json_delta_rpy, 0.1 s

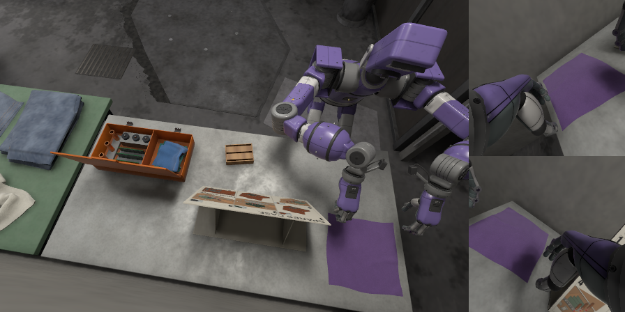R 635 -93 116, -1 0 -100, 100 1 -1, 50, tips 15 14 124, 24 79 125, 6 79 125, -10 41 66. L 634 129 114, -1 0 -100, -100 -1 1, 50, tips 15 -15 124, 24 -79 125, 6 -79 125, -10 -40 66. Base. Camera 933 -424 955, -46 -7 -89, -17 98 1

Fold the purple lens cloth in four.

{"right": {"position": {"x": 16.7, "y": 2.3, "z": -6.0}, "rotation": {"roll": 0.1, "pitch": -0.1, "yaw": 0.3}}, "left": {"position": {"x": 16.6, "y": -0.6, "z": -6.2}}}
